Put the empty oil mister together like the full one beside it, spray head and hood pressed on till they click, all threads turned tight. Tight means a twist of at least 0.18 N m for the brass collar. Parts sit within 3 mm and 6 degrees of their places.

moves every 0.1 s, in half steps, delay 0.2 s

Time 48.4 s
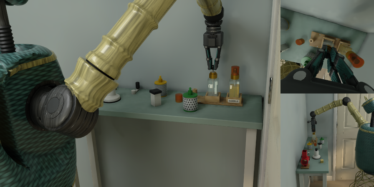C520 R577591585500600500593500464013e531489483

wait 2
R500502500
R500498500
R500496500
hold
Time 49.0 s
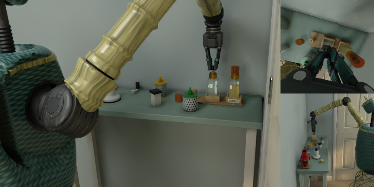C520 R577591585500600500593500464013e531489483

R500500500
R500504500
R500506500
R501508502
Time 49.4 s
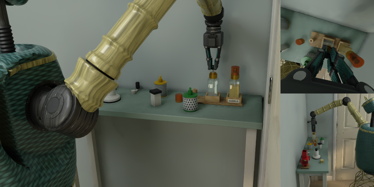C520 R578591585500600500593500464013e531489483

hold
hold
R500506500
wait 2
R500502500
R500498500
